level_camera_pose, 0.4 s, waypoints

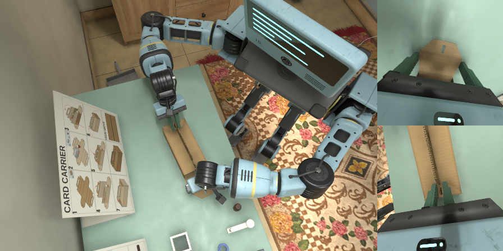R -49 936 421, 19 89 -41, -91 0 -42, 14. L 53 1003 207, -2 100 6, -91 0 -43, 99. Base. Camera 1016, 0 91 41, 100 0 0
R488734355519589459409500458014 L513751302498600506409500457099 B500500500

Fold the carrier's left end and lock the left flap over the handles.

R488734355519590460409501458014 L511740307493598517410500457096
